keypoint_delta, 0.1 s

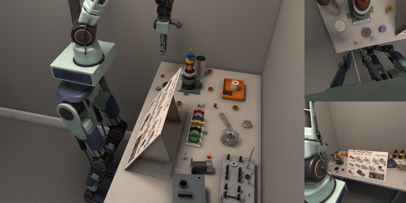R 56 930 1463, 0 100 0, -21 0 -98, 32. Base. Camera 1109, 0 66 75, 100 0 0

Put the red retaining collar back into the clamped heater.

R500555500502499499499499500 B500500500
